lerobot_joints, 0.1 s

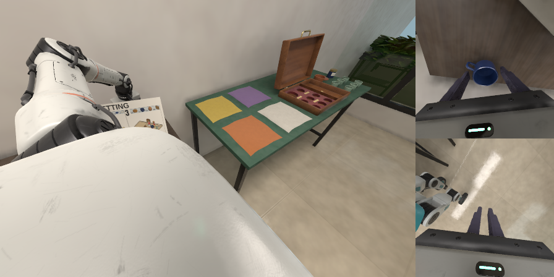R joints 79 96 -70 132 -83 97 10, 289 -391 1009, 0 0 -100, 44 -90 0, 18. L joints 24 100 -77 52 -63 48 -121, 133 861 864, -10 29 -95, -95 -31 1, 92. Torso joints 398. Base. Head 54 46. Camera 117 66 1368, 41 57 -72, 81 -58 0
{"right_j1.pos": 79.4, "right_j2.pos": 95.8, "right_j3.pos": -69.7, "right_j4.pos": 131.7, "right_j5.pos": -82.7, "right_j6.pos": 96.8, "right_j7.pos": 10.1, "right_grip.pos": 14, "left_j1.pos": 23.7, "left_j2.pos": 99.8, "left_j3.pos": -76.8, "left_j4.pos": 51.8, "left_j5.pos": -63.1, "left_j6.pos": 48.0, "left_j7.pos": -120.7, "left_grip.pos": 72, "t1.pos": 397.5, "forward.pos": 0.0, "left.pos": 0.0, "turn_left.pos": 0.0, "pan.pos": 54.4, "tilt.pos": 45.9}

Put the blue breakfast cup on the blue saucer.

{"right_j1.pos": 79.4, "right_j2.pos": 95.8, "right_j3.pos": -69.7, "right_j4.pos": 131.7, "right_j5.pos": -82.7, "right_j6.pos": 96.8, "right_j7.pos": 10.1, "right_grip.pos": 14, "left_j1.pos": 23.7, "left_j2.pos": 99.9, "left_j3.pos": -76.8, "left_j4.pos": 52.0, "left_j5.pos": -63.1, "left_j6.pos": 48.0, "left_j7.pos": -120.6, "left_grip.pos": 68, "t1.pos": 397.5, "forward.pos": 0.0, "left.pos": 0.0, "turn_left.pos": 0.0, "pan.pos": 54.4, "tilt.pos": 45.9}
